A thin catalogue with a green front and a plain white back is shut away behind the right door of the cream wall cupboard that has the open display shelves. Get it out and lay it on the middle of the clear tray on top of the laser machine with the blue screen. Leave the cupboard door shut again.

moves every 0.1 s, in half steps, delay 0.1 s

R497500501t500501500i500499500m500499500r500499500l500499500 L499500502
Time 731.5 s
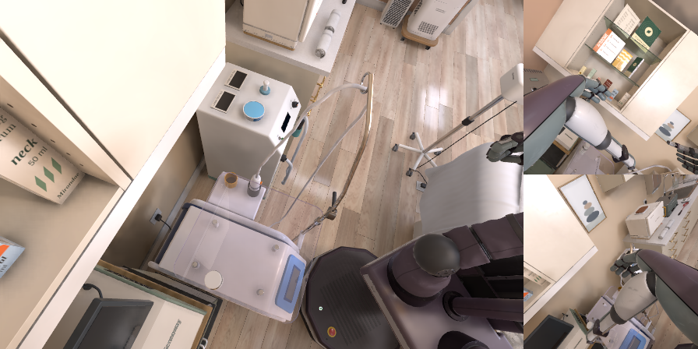C564 R591560275416552484489513599114t515476637i521609641m504609641r487610636l472611618e698599284 L610558180462511592590526534114t515524637i521391641m504391641r487390636l472389618e732610136

R488502504502496504500t500511502i500488500m500488500r500488500l501490503
R472506507506488506500t500512502l501489502
R451512514512480512500t500516501i500489500m500488500r500488500l500485501
R431516521516470517500t500514500i500488500m500488500r500488500l500488500
R415520527518464520500t500512500i500488500m500488500r500488500l500489500
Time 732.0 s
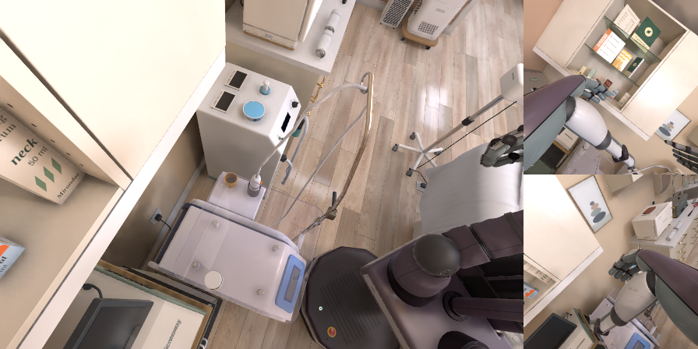C564 R585562276415548479480507598084t515495639i521593641m504593641r487594636l473593621e699601288 L610558180462511592590526534114t515524637i521391641m504391641r487390636l472389618e732610136

R408522528519460523500t500512500i500488500m500488500r500488500l500488500
R404522526520460524500t500511500i500488500m500488500r500488500l500488500
R404522526519460526500t500510500i500488500m500488500r500488500l500490500
R404522526519460526500t500502500i500498499m500500499r500495500l500499500e485514559
R404522526519460526500t501514499i500493499m500498499r500497500l500499500
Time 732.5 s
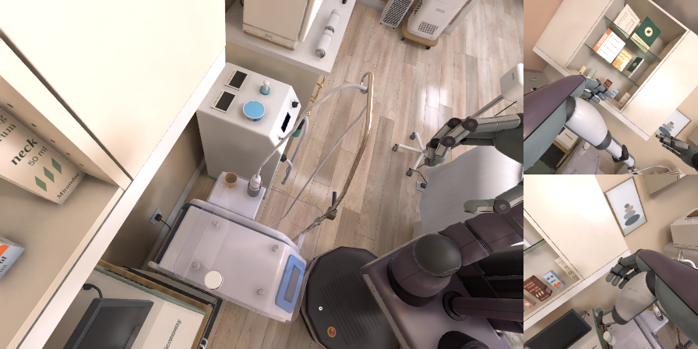C564 R566565280416539461454489588051t515510640i521575641m504576640r488575636l473577621e698604300 L610558180462511592590526534114t515524637i521391641m504391641r487390636l472389618e732610136

R403522525520460524500t500498500i500497500m500497500r500498500l500498500
R403522525520460524500t500498500m500496501l500497500
R402522526522460525500t499496500i500499500m500500501
R399524527521460527500t501515498i500491498m500497499
R396524528523462528500t500499500i500499500m500499500
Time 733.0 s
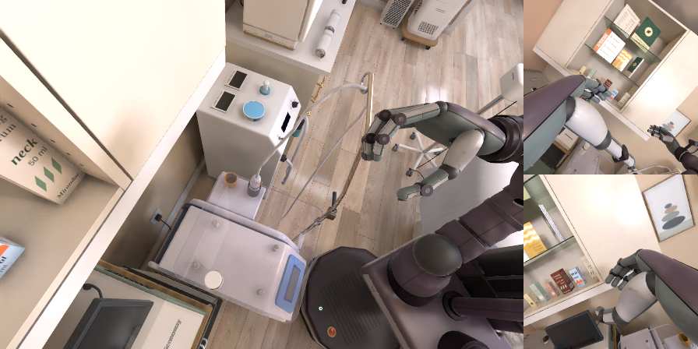C564 R547569284424532443435468569042t515515639i521569640m504574641r488573636l473576621e689604310 L610558180462511592590526534114t515524637i521391641m504391641r487390636l472389618e732610136

R393524525525466527500t500508499i500497499m500495499
R390526526529470530500t499492501i500506501m500500501
R385528526530476531500i500504501
R385530523534484533500m500502500
R386530521536492534500t500498500
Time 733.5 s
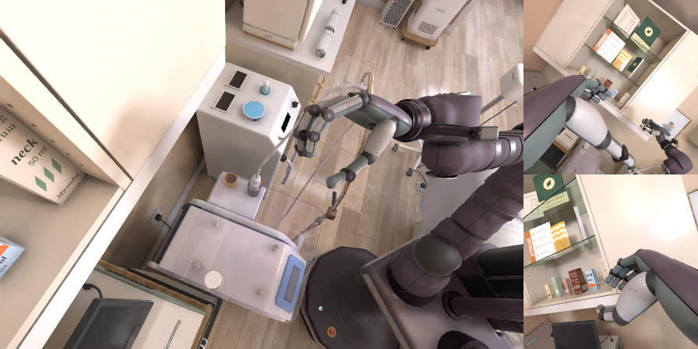C564 R525575288431531434432443545046t515512640i521572641m504572641r488573636l473576621e671598316 L610558181462511592590526534114t515524637i521391641m504391641r487390636l472389618e732610136

R391530520537500532500
R399532520537510532500
R408532516534518533500
R420532512530526531500
R430530506529532530500
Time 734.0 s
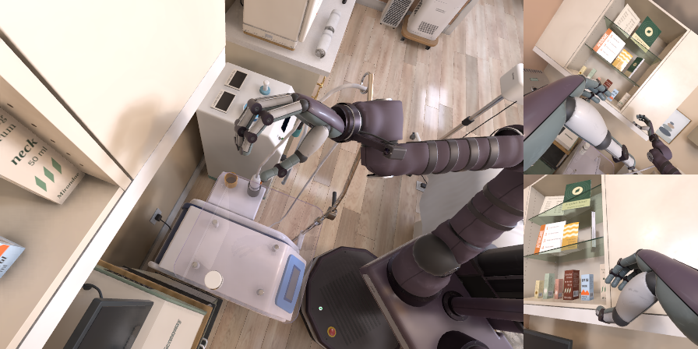C564 R505581292421529446449420531046t515512640i521572641m504573640r488573636l473576621e652588303 L610558180462511592590526534114t515524637i521391641m504391641r487390636l472389618e732610136

R440530503525536527500
R444530499525538527500
R449530499524538526500
R452528498523540524500
R453528499521540523500
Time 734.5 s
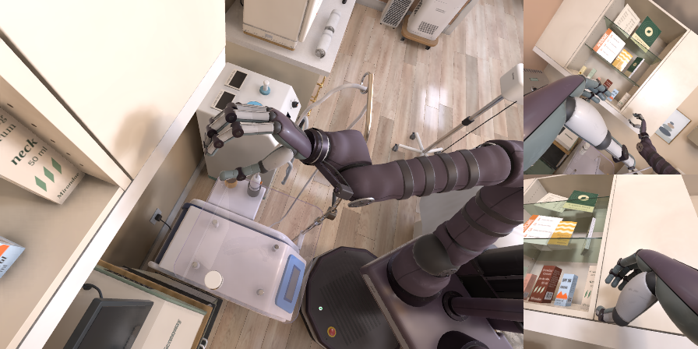C564 R493586294406520472473407525046t515512640i521572641m504573640r488573636l473576621e641586298 L610558180462511592590526534114t515524637i521391641m504391641r487390636l472389618e732610136

R452528498521540523500
R452530498523540524500
R450530497522540525500
R452530498522540525500
R450530497522540525500
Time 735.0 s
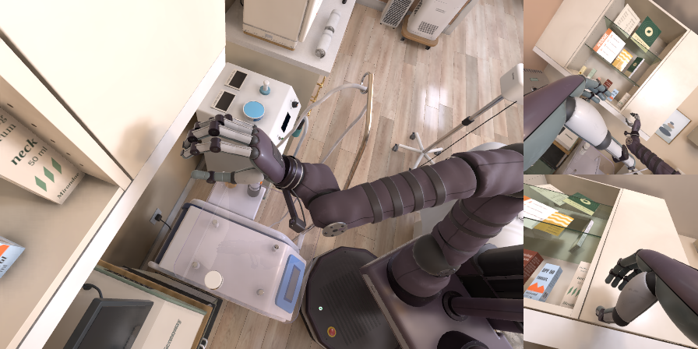C564 R482591295400505501495401515046t515512640i521572641m504573640r488573636l473576621e625588296 L610558180462511592590526534114t515524637i521391641m504391641r487390636l472389618e732610136

R450530497522540525500
R449530499522540525500
R449528499522540525500
R453526499520536522500
R462522497516530519500
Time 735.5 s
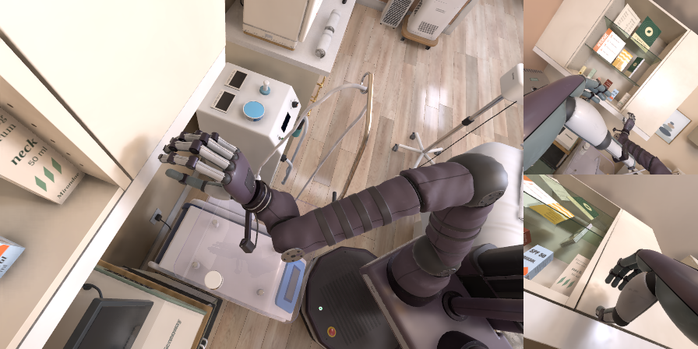C564 R472596296405486528514401499046t515512640i521572641m504573640r488573636l473576621e605595293 L610558180462511592590526534114t515524637i521391641m504391641r487390636l472389618e732610136

R475514499510520514500
hold
hold
hold
hold
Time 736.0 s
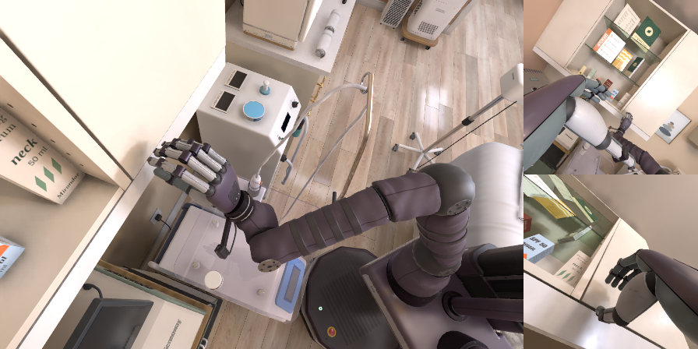C564 R469598296409480535519402493046t515512640i521572641m504573640r488573636l473576621e598599291 L610558180462511592590526534114t515524637i521391641m504391641r487390636l472389618e732610136

hold
hold
hold
R503496502
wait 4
R501498503
R497498505
R493500507
R490500508
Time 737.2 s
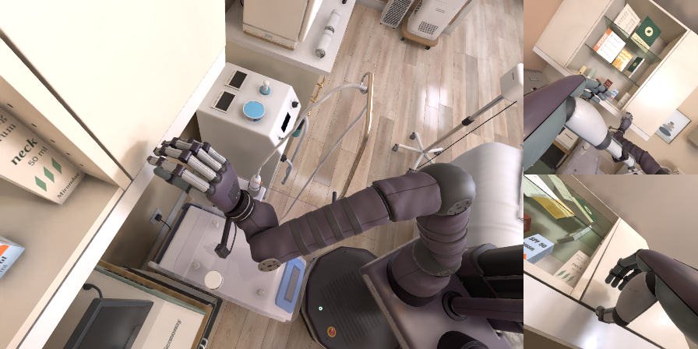C564 R468598296409480535519402493046t515512640i521572641m504573640r488573636l473576621e598599291 L610558180462511592590526534114t515524637i521391641m504391641r487390636l472389618e732610136

R490500508
R493500507
R494500506
R495498504
R493498503
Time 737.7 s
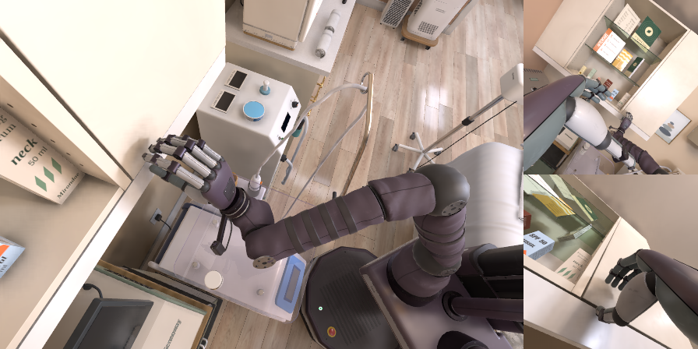C564 R466598298409480535519402493046t515512640i521572641m504573640r488573636l473576621e596601291 L610558180462511592590526534114t515524637i521391641m504391641r487390636l472389618e732610136

R493498503
R493498503
R495498504
R503498502
hold
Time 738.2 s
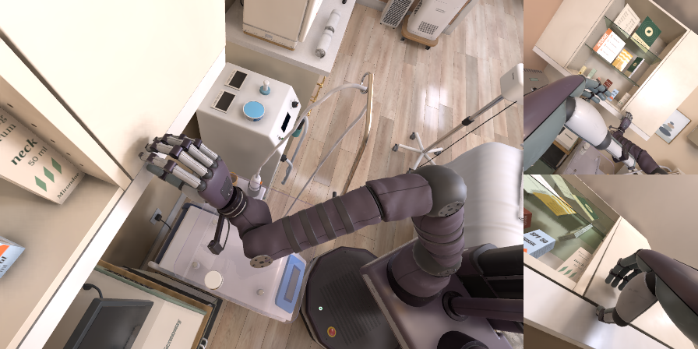C564 R465598298409480535519402493046t515512639i521572641m504573640r488573636l473576621e595601291 L610558180462511592590526534114t515524637i521391641m504391641r487390636l472389618e732610136

hold
hold
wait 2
R500492500
R500488500t500499500
R499482502
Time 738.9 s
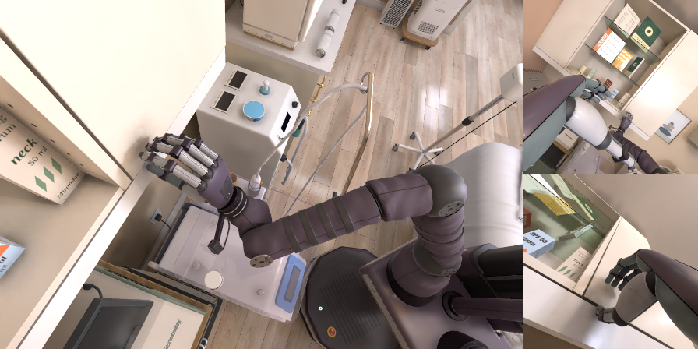C564 R465598298409480535519402493047t515511639i521572641m504573640r488573636l473576621e596601291 L610558180462511592590526534114t515524637i521391641m504391641r487390636l472389618e732610136

R501480503
R501480503
R501482503
R499482502t500501501
R500484500
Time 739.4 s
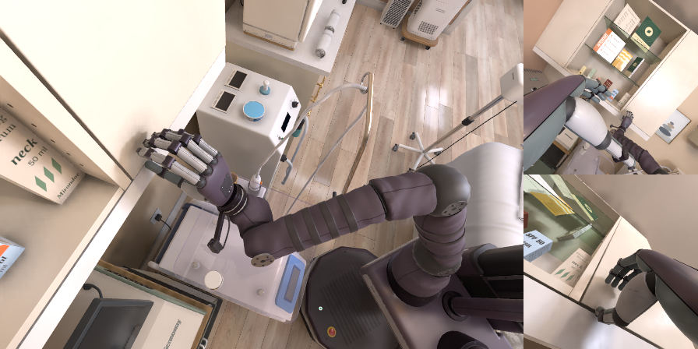C564 R465595298409480535519402493049t515509640i521572641m504573640r488573636l473576621e597600291 L610558180462511592590526534114t515524637i521391641m504391641r487390636l472389618e732610136

R499482502t501503500
R499482502
Rt501506500
Rt501507500
Rt502509499
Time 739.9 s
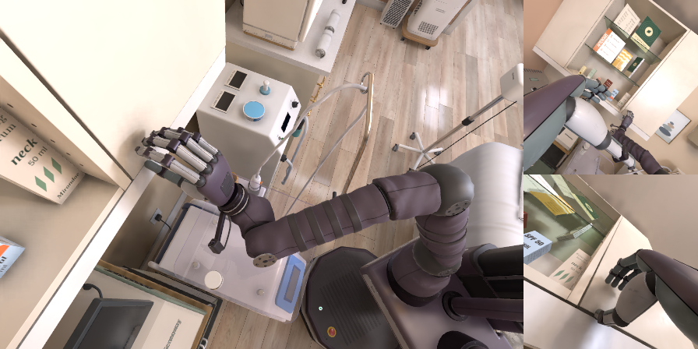C564 R465594298408481535517402493052t514506640i521572641m504573640r488573636l473576621e598599291 L610558180462511592590526534114t515524637i521391641m504391641r487390636l472389618e732610136

Rt502511499
Rt502512499
Rt502512499
R501486503t502513499
R503486502t502514498
R509484501501498506500t502515498
R515484498501496506500t502515498
R526484495501492506500t502516498
R539484491501490506500
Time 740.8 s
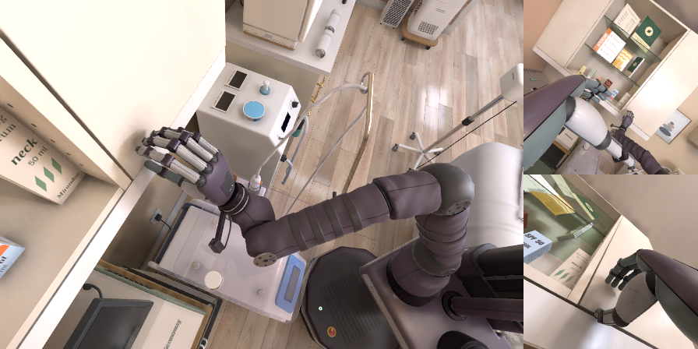C564 R466594298408481534517402493051t515507640i521572641m504573640r488573636l473576621e599599292 L609558180462511592590526534114t515524637i521391641m504391641r487390636l472389618e732610136

R551484489502486504500t502518497
R565484486502484504500t501519497
R577484486501480503500t501520497
R590486487501476503500t501521496
R595486491501474503500t501522496
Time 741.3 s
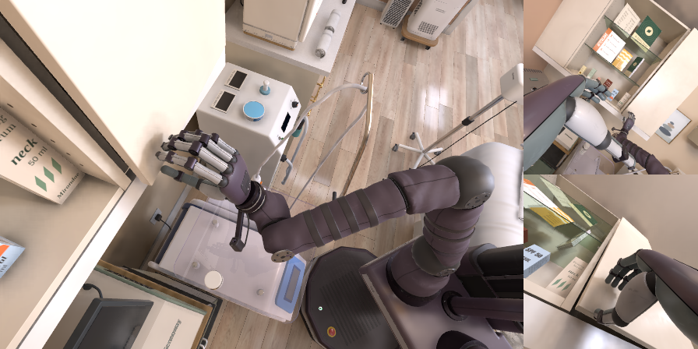C564 R476594296405481525518402495052t516506640i521572641m504573640r488573636l473576621e610593294 L610558180462511592590526534114t515524637i521391641m504391641r487390636l472389618e732610136

R597486494500474504500t501523496
R593486498500474504500t500524495
R583486502501476506500t500525495
R566486503501482506500
Rt500525495
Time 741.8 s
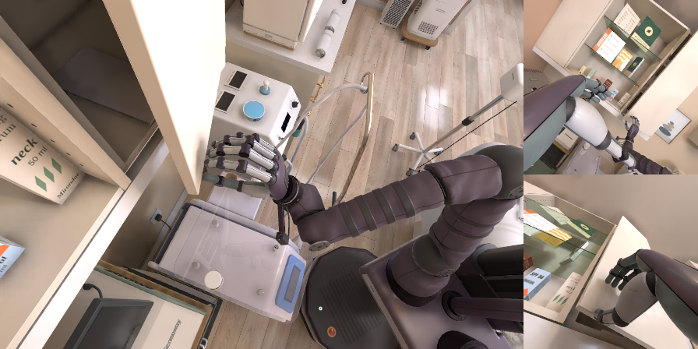C564 R494594294402481508519402499051t515507640i521572641m504573640r488573636l473576621e625588297 L610558180462511592590526534114t515524637i521391641m504391641r487390636l472389618e732610136

Rt500526494
hold
Rt500527494
hold
R508488498t500521495i500507500m500506500r500506500l500507500
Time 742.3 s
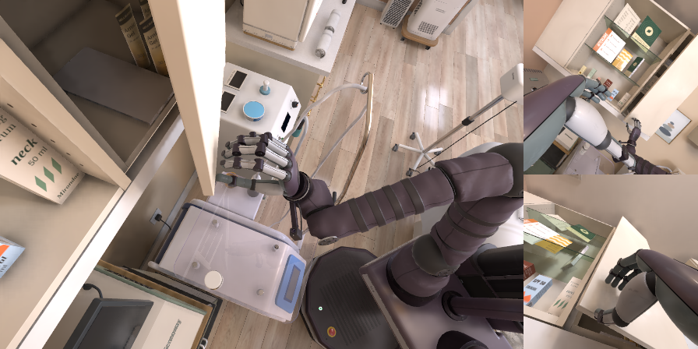C564 R497594294402481505519402499051t515507640i521572641m504573640r488573636l473576621e627588297 L609558180462511592590526534114t515524637i521391641m504391641r487390636l472389618e732610136

R510502495501502503500t499509499i500518500m500518500r500516500l500519500
R516516489498506499500t498494503i500529500m500527501r500526500l500528500
R523516470495516492500t499488503i500527500m500526501r500521500l499526497
R530516451491526480500t500485501i500518500m500519500r500518499
R535506435488534474500t501478495i500508499r500512500l500505498
